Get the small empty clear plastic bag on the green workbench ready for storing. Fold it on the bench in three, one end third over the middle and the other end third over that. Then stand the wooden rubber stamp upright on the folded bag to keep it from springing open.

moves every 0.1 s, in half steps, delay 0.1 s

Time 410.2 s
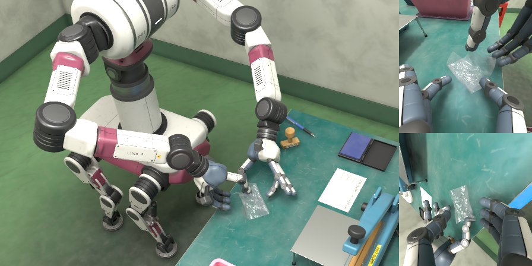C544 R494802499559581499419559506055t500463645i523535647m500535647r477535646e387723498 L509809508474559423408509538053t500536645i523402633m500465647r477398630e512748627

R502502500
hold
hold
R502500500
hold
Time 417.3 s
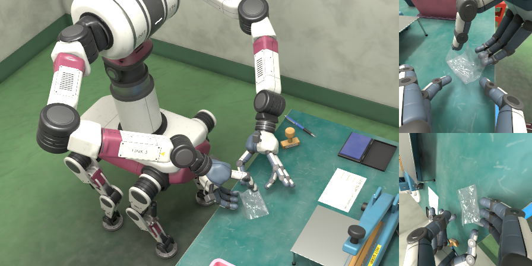C544 R499802500564577496423564505055t500463645i523535647m500535647r477535646e390724498 L509807514474559423408509538053t500536645i523402633m500465647r477398630e519743632

R506498503
R504498502
R504498502
R504498502
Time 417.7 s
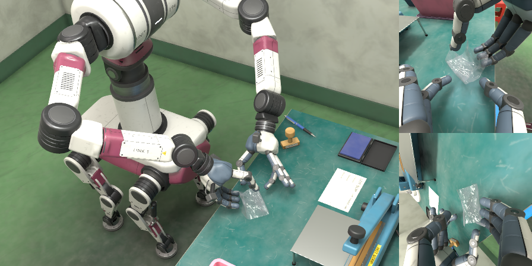C544 R500802500564577495423564505055t500463645i523535647m500535647r477537647e390724498 L509807514474559423408509538053t500536645i523402633m500465647r477398630e519743632

Rr500497500
Rr500496500
hold
Rr500495500
Rr500495500
Rr500495500 L502496502500498500500
Rr500494500 L503490506500496500500
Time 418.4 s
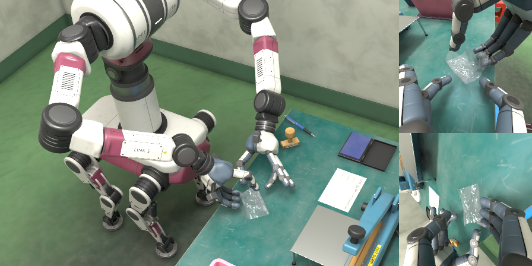C544 R500801500564577496423564505055t500463645i523535647m500535647r477537647e391724498 L509807514474559423408509538053t500536645i523402633m500465647r477398630e519743632

L507482509500494500500
L513478507500494500500
L518478502500496500500
Rr500496499 L521478492500498500500
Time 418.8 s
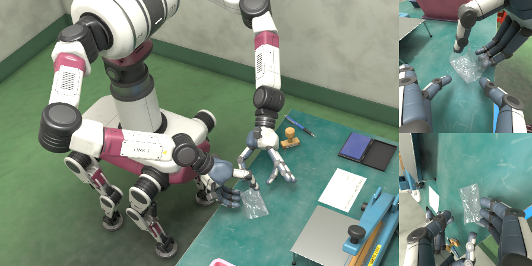C544 R500801500564577496423564505055t500463645i523535647m500535647r477535647e391723498 L511804515477559422407509534053t500536645i523402633m500465647r477398630e521738633

Rr500497499 L521484486
Rr500498499 L520488480
Rr500499500 L516498475
L512504473
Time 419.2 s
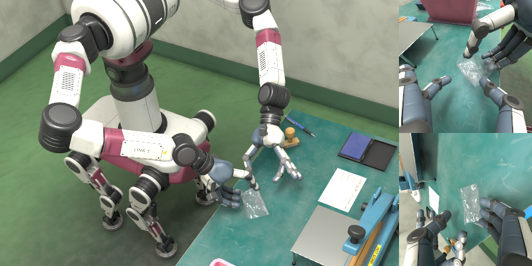C544 R500801500564577496423564505055t500463645i523535647m500535647r477533646e391724498 L515800513478559422406509534053t500536645i523402633m500465647r477398630e520738632

Rr500500501 L506506478
Rr500501500 L505504484
hold
hold
